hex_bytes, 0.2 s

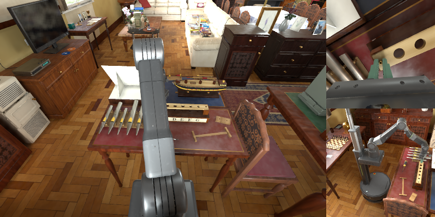R -23 675 768, 0 100 1, 91 0 -42, 10. Base. Head 0 43. Camera 796, 0 68 73, 100 0 0

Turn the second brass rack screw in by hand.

802804801803810DB5FFF800800800800800
